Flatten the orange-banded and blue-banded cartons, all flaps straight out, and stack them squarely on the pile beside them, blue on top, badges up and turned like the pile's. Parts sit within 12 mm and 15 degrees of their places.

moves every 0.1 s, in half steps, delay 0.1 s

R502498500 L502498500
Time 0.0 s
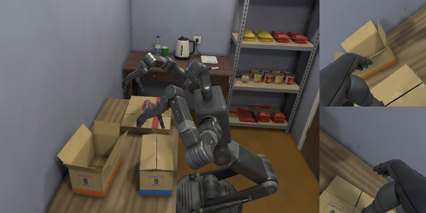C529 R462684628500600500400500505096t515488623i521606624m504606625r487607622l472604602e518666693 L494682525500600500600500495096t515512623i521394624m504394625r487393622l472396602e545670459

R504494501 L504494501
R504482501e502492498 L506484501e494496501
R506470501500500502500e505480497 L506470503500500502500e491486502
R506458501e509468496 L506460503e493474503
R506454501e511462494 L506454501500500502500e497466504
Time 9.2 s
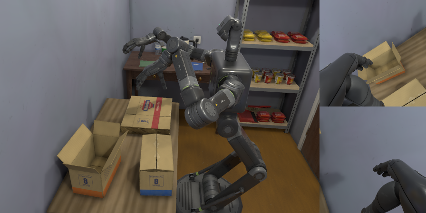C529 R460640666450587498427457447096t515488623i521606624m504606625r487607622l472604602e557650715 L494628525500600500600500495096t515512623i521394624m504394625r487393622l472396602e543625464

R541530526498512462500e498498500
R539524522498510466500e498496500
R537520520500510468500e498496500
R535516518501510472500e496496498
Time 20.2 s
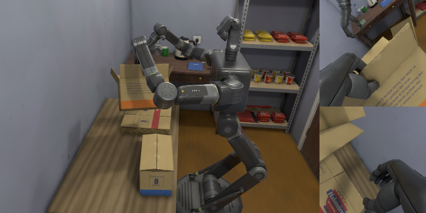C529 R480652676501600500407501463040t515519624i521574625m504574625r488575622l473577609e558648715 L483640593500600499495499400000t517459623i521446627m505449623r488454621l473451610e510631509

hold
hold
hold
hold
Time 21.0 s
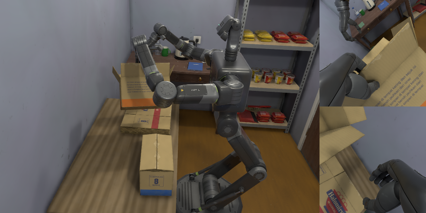C529 R480652676501600500407501463040t515519624i521574625m504574625r488575622l473577609e558648715 L483639594500600500493500400000t517459623i521446627m505449623r488454621l473451610e509631512

hold
hold
hold
B501495493
B503483477
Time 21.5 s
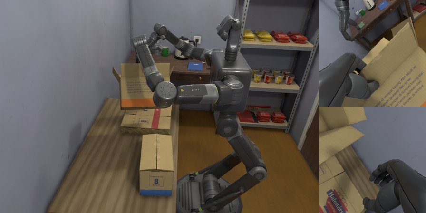C529 R480652676501600500407501463040t515519624i521574625m504574625r488575622l473577609e558648715 L483639594500600500493500400000t516459623i521446627m505449623r488454621l473451610e509631512

B505469459
B505460447
B505459446
Lt502465480i496531483 B505465454
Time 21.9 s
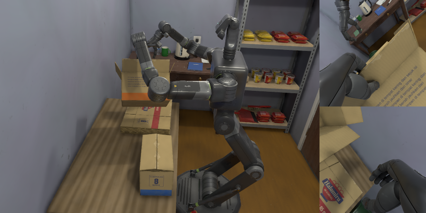C529 R488652697501600501404501473040t515519624i521574625m504574625r488575622l473577609e570648729 L483639615500600501483501401000t516459623i521446627m505449623r488454621l473451610e501631532

B504478471
hold
hold
hold
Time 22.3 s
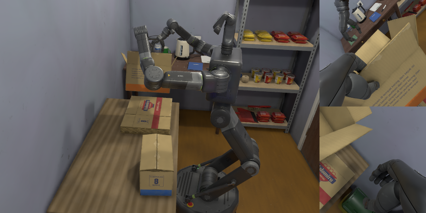C529 R499653719500600499402500482040t515519624i521574625m504574625r488575622l473577609e582648741 L486639638500600499474499403000t517459623i522446627m505449623r488454621l473451610e496631550

hold
hold
hold
hold
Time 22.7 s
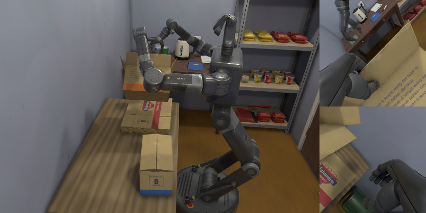C529 R498652716501600500402501481040t515519624i521574625m504574625r488575622l473577609e582648740 L486639635500600500474500403000t517459623i522446626m505449623r488454621l473451610e496631550

hold
hold
hold
hold
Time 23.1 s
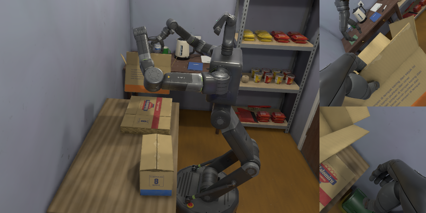C529 R498652717501600500402501481040t515519624i521574625m504574625r488575622l473577609e582648741 L486639636500600500474500403000t517459623i522446627m505449623r488454621l473451610e496631550

hold
hold
hold
Lt501465481r502507496
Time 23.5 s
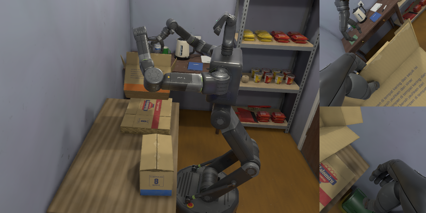C529 R498652717501600500402501481040t515519624i521574625m504574625r488575622l473577609e582648741 L486639636500600500474500403000t517459623i522446627m505449623r488454621l473451610e496631550

hold
hold
hold
L504526534
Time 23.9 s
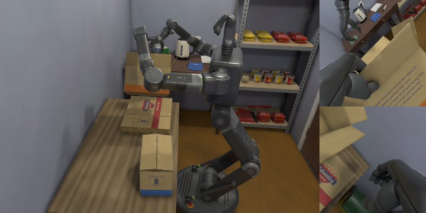C529 R498652717501600500402501481040t515519624i521574625m504574625r488575622l473577609e582648740 L486639635500600500474500403000t516459624i522447626m505449623r489454621l473451610e496631550

L505554571
L507572595500502500500
L504568592r501506496
L504570592
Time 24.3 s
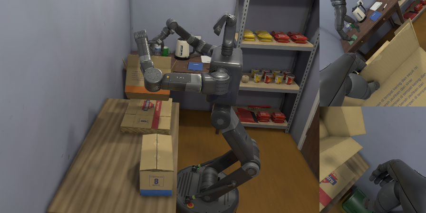C529 R498652717501600500402501481040t515519624i521574625m504574625r488575622l473577609e582648740 L486648647500600500474500403000t516459624i522447626m505449623r489454621l473451610e496635559

L506570589502502501500
L506568589t501465481i496531482r500505497
R503496495500498500500 L504570581500502502500e520520573
R503498495500484500500 L503574545e512526540
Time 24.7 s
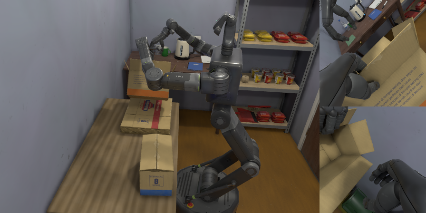C529 R498652717501600500402501481040t515519624i521574625m504574625r488575622l473577609e582648740 L487663666500600500473500404000t516459624i522447626m505449623r489453621l473451610e498641574

R503500495500470500500 L502576500m499508495r501507496e502540493
R504502493500460500500 L498560449e491546449
R504502491500458500500 L496536419e488538420
R504502491500458500500 L497530404502500500500m501507497r502508496e490534410
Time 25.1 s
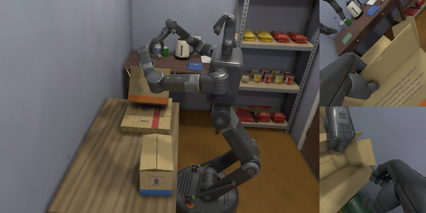C529 R498653717501600500406501465040t515519624i521574625m504574625r488575622l473577609e581649740 L487678669500600500472500404000t516460624i521447626m503450623r487453621l473451610e499647574

R504502493500460500500 L500534407e497532412
R505502497500460500500 L500540416
R505502497500460500500 L500542424
R505500495500460500500 L501540436
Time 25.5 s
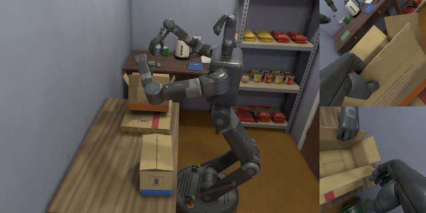C529 R499654716501600500421501439040t515519624i521574625m504574625r488575622l473577609e578649739 L486685651500600501472501404000t516460624i521447626m503450624r486454621l473451610e498654556

R504500493500460500500 L500534449
R504500493500460500500 L500522467
R505502495500460500500 L501510481
R505502495500460500500
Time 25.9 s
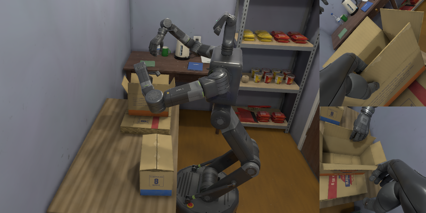C529 R499654715500600500441500419040t515519624i521574625m504574625r488575622l473577609e574650737 L486692640500600501472501404000t516460624i521447626m503450623r486455621l473451610e500659546

R505502495500460500500e480482495 L501500496
R504502493500460500500e488466501
R504500493500460500500e490464500
R504502493500460500500e485468498
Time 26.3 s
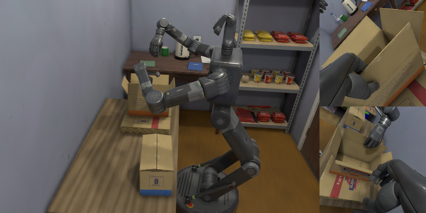C529 R500655714500600500467500406040t515519624i521574625m504574625r488575622l473577609e570646736 L486693640500600501472501404000t516460624i521447626m503450623r486455621l473451610e500659545

R504502493500458500500e480468495
R504502493500460500500e482468494
R504500493500460500500e482468492
R505502495500460500500e481474490 Lt501465481i497532482m501507495r503507496
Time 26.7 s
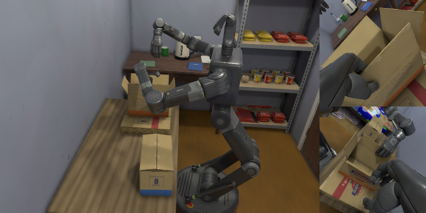C529 R501656713500600500495500400040t515519624i521574625m504574625r488575622l473577609e567640735 L486693640500600500472500404000t516460624i521447626m503450623r486455621l473451610e500659545

R505500495500464500500e481476490
R503500495500478500500
hold
hold
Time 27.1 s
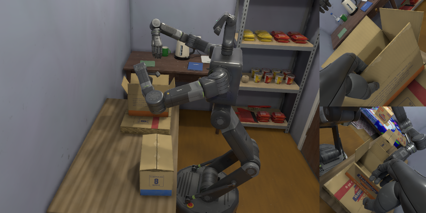C529 R501657713500600500519500402040t515519624i521574625m504574625r488575622l473577609e564635734 L486693640500600500472500404000t516460624i521447626m503450623r487455621l473451610e500659545

hold
R481524466e490498494 Lt500472487i498525488m501505497r502505497
R459550434500498500500e473508482 Lt500490497i499509497m501502499r501502499
R448566414e456518472 Lt500501500i500499500m500499500r500499500
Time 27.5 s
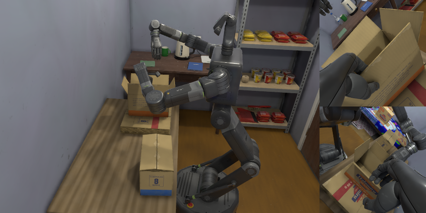C529 R499660709500600500519500402040t515519624i521574625m504574625r488575622l473577609e563635733 L486693640500600500472500404000t516460624i521447626m503450623r487454621l473451610e500659545

R448566416 Lt500501500i500499500m500499500r499499500l500498500
R454570425 Lt500501499i500497500m499498499r499498500l500497500
R464576437 Lt500502500m499497500r500497500l500496500
R479578456500498502500 Lt499505499i500494499m499494500r500492500l500494500
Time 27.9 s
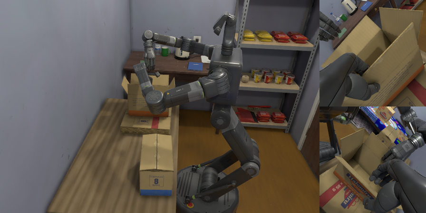C529 R488675693501600500520500402040t515519624i521574625m504574625r488575622l473577609e554640727 L486693639500600500472500404001t516463624i521445627m503449623r487453621l473449610e500659545

R493570471 Lt499512500i500487500m500488502r500487500l499486500
R500530469 Lt499516500i500484499m501484502r500478501l499482500
R501490456e490492494 L503492497t500514501i500486500m501483502l500482500
R501476440e485486491 L503468497t500508500i500492499r501489500l500488500
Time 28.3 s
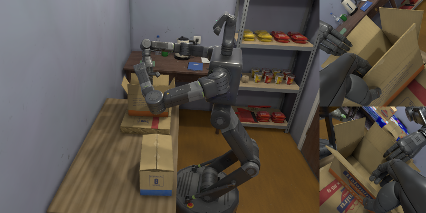C529 R486685686500600500521500402040t515519624i521574625m504574625r488575622l473577609e552647724 L486693640500600500472500404028t515476624i521431626m503434625r487435621l472433610e500659545

R502488435e484498487 L501442498t500503500m501494500r501493500l501492500
R502496450 L500424498
R500498475 L501426498
R501498489 L502440500
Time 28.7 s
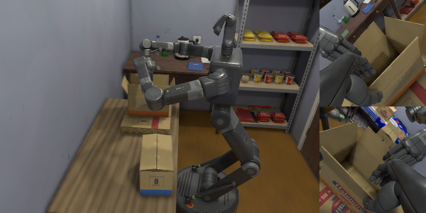C529 R486683676500600500521500402040t515519624i521574625m504574625r488575622l473577609e549646722 L486682639500600501472501404040t515481624i521426625m504426625r488426622l473423610e499655546

L502456500
L501476498
L501488498
hold
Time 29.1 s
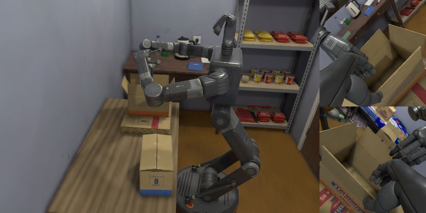C529 R486683675500600500521500402040t515519624i521574625m504574625r488575622l473577609e549646722 L486674640500600500472500404040t515481624i521426625m504426625r488425622l473423610e497650547

hold
R501512504t500505500i500496500m500495500r500495500l500495500 L490472461
R502528508 L481450424e503474446
R502536510i500496500m500495500r500495500l500495500 L472446396e509472421
R502534508t500504500i500496500m500495500r500495500l500495500 L472462389
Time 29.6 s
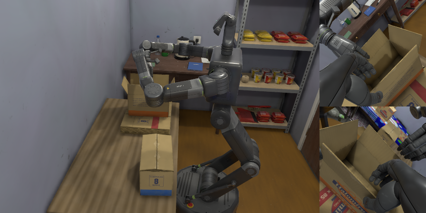C529 R486686676500600500521500402034t515522624i521571625m504571625r488571622l472574609e550647722 L484669633500600500472500404040t515481624i521426625m504426625r488425622l473423610e498648542

R502528508t500504500i500496500m500495500r500495500l500495500 L469470386
R503520505i500496500m500495500r500495500l500495500 L470472390
R503510503t500504500i500496500m500495500r500495500l500495500 L475476407
Rt500504500i500496500m500495500r500495500l500495500 L481482431
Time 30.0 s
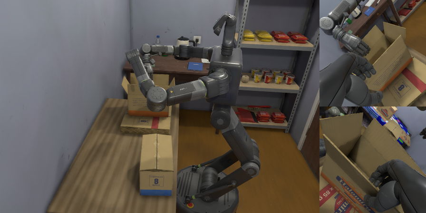C529 R486692678500600500521500402024t515526624i521566625m504565625r488566622l472568609e550650723 L478663610500600501472501404040t515481624i521426625m504426625r488425622l473423610e501645526

Rt500504500i500496500m500495500r500495500l500495500 L490490461
Rt500504500i500496500m500495500r500495500l500495500
Rt500504500i500496500m500495500r500495500l500495500
Rt500504500i500496500m500495500r500495500l500495500 L502498501
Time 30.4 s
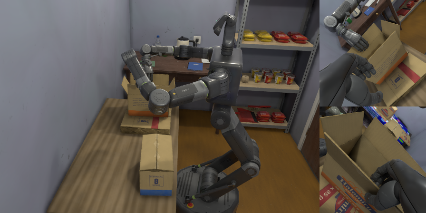C529 R486693678500600500521500402015t515531624i521562625m504559625r488560622l472562609e551650723 L475661601500600501472501404040t515481624i521426625m504426625r488425622l473423610e504645521

Rt500505500i500496500m500495500r500494500l500495500
Rt500499500i500496500m500495500r500494500l500495500
Rt500499500i500495500m500496500l501496500
Ri500495500 Lt503498500i501497500m500499501
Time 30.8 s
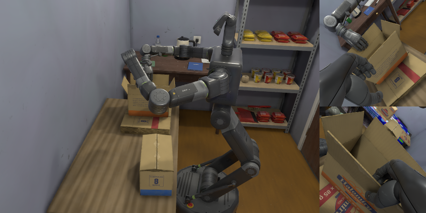C529 R486693678500600500521500402006t515534625i521557625m504553626r488553622l472556609e551650723 L475661601500600500472500404040t515481624i521426625m504426625r488425622l473423610e504645521

Ri500495500 Lt526486499i501484500m500489503r499496501l499500499
Rt500505499i500499499m500499499 Lt547465487i503455491m500463502r498480501l497494499
Rt500507499i500499499m500498499 Lt550445470i504446481m500442491r497460496l493480495
Rr500496500l500496500 Lt525436457i504453475m500442482r496446484l490467486
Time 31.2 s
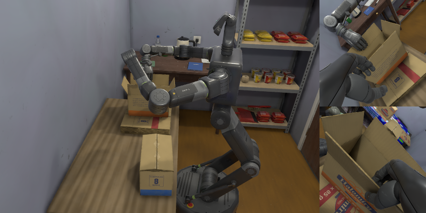C529 R486693678500600500521500402003t515533625i521552625m504551625r488551622l473553609e551650723 L475661601500600500472500404044t540469623i522408625m504413628r487419623l472422609e503645521

Rt500504499i500498499 Lt495444459i503473480m500456474r497456481l491464480
Rt500504499i500497499m500498500 Lt484466475r498470480l495477485
Lt488487491i501494494m500490491l498489491
Lt494497499m501497497r499493493l499494494
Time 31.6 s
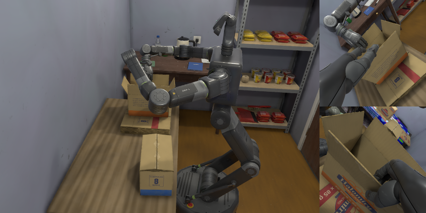C529 R486693678500600500521500402001t515536624i521553625m504550625r488547622l473549609e551650723 L475661601500600500472500404030t562400575i526360600m504350605r483363605l461383591e504645521

Rt502517494i499490496m500495497 Lr500497497
Rt504532485i498482492m501491495
Rt506541476i498477488m501488492 Lt499499500m500501500
Rt505539478 Lm500501500
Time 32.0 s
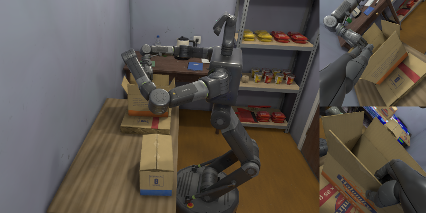C529 R486693678500600500521500402000t516538624i521552625m504548625r488547622l473549609e551650723 L475661601500600500472500404028t556397574i527357597m505349606r482355598l460377585e503645521

Ri497476487m500487492 Lm500497495
Rm500486492
Lt501500500
R502492500 L503502497
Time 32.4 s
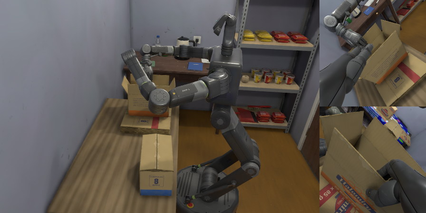C529 R486693678500600500521500402000t516540623i521552625m505549625r488547622l473549609e551650723 L475661601500600500472500404027t556396574i527357597m505351607r483355598l460377585e503645521

R503456497 L512536483504494499500
R507414494500502500500 L520576466508488498500
R509404477e492458500 L527600452512484499500t498499500m500501500e558550420
R508430459e486466493 L531602449514484499500m500497496e566544418
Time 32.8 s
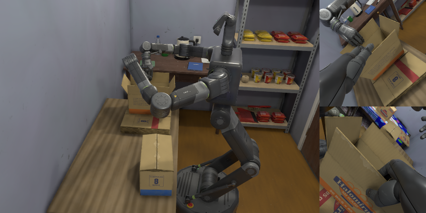C529 R486685678500600500520500402000t516540623i521553625m504549625r488547622l473549609e550647723 L476668598501600503476503403028t557397574i527357597m505350606r483355598l460377585e507649515

R505474437t504536479i498475486m501485491 L531604451514484499500e571538422
R499514422r501494496 L528604454512484497500t501500500e570532433
R497532412 L526602454512484497500
R498536410 L528604454512484499500
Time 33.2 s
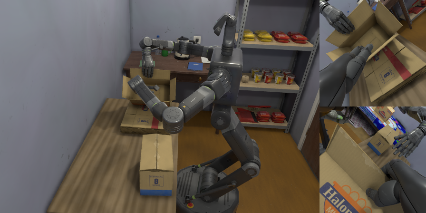C529 R487678666500600500520500402000t516540623i521553625m504549625r487547622l473549609e547644720 L482689589501599512487512402027t556396574i527357597m505350607r483355598l460377585e521657499

R499546414 L522580466510488500500t499500500
R501554419 L516550480506492499500
R501558436t503535480m501484490r502495498 L507522494
R501558452
